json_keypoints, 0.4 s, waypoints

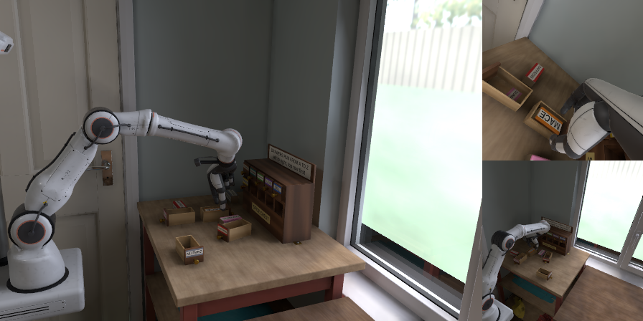R 690 115 66, 11 -5 -99, 6 100 -4, 35, tips 21 27 177, 21 104 179, 9 63 95, -14 59 84, -31 58 75. Base. Camera 192 -1229 600, 39 89 -25, 92 -39 3
{"arm": {"points": [676.0, 121.2, 185.0, 688.0, 88.1, 67.0, 691.6, 142.5, 64.8], "thumb": [21.2, 27.4, 176.6], "index": [21.4, 104.1, 178.5], "middle": [9.2, 62.5, 95.1], "ring": [-14.0, 58.5, 84.0], "little": [-31.4, 57.8, 75.2]}, "base": [0.0, 0.0, 0.000]}

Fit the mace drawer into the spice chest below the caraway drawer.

{"arm": {"points": [698.3, 129.1, 179.0, 686.4, 86.1, 63.8, 689.6, 144.1, 56.7], "thumb": [21.2, 25.2, 176.6], "index": [21.5, 107.6, 178.5], "middle": [9.2, 61.5, 105.3], "ring": [-14.0, 56.8, 92.2], "little": [-29.9, 55.6, 83.9]}}
